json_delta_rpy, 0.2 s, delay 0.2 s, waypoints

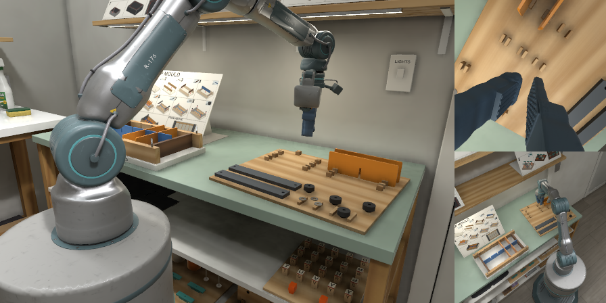R 529 -369 124, -1 1 -100, -100 1 1, 12. Base. Camera -437 -474 359, 89 34 -30, 35 -94 1

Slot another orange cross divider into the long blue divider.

{"arm": {"position": {"x": 11.6, "y": -110.0, "z": -2.0}, "rotation": {"roll": -0.4, "pitch": -0.3, "yaw": -15.0}}, "base": {"forward": 1.1, "left": -0.3, "turn_left": 0.0}}
